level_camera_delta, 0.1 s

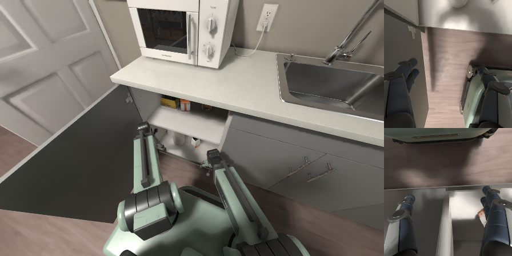R 135 867 347, 8 99 8, -93 4 37, 126, tips 0 -75 146, 12 74 147, -12 74 147. L -253 797 478, 6 100 8, 95 -3 -33, 117, tips 0 68 147, 12 -66 147, -12 -66 147. Camera 1237, 0 77 64, 100 0 0

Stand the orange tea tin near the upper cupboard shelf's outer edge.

R500500500 L526451535509494495497t500498499i500503499m500503499
